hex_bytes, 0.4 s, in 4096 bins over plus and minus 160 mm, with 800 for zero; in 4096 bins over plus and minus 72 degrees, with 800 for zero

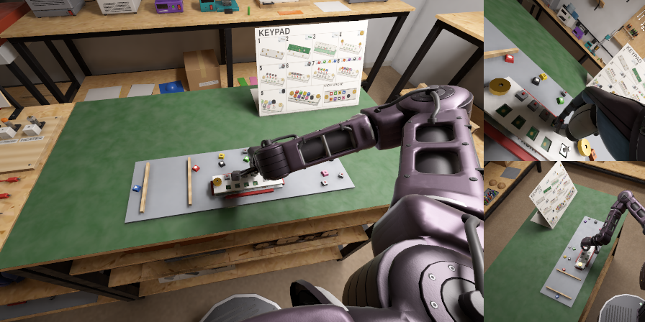R 34 502 363, -1 100 5, -17 -5 98, 3, tips 13 29 105, 13 51 106, 6 38 54, -9 35 48, -18 34 44. Base. Head -24 52. Camera 554, 0 78 62, 100 0 0

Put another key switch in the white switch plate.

8067EF81C800800807FFF800800800800800800800800800800800800800800800800800800800800
